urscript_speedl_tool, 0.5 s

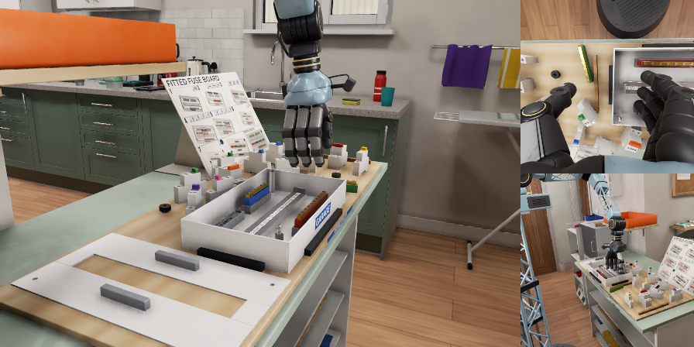R 135 223 953, 18 98 1, -46 9 -88, 109, tips 0 -67 176, 30 65 178, 0 65 178, -30 65 178. Camera 352, 1 29 96, 100 -2 0

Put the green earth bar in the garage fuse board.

speedl(in_tool([0.025, -0.076, 0.024, -0.05, -0.19, 1.48]), a=5)
rq_move(72)
set_thumb([0.000, 0.000, 0.000])
set_index([0.000, 0.000, 0.000])
set_middle([0.000, 0.000, 0.000])
set_ring([0.000, 0.000, 0.000])
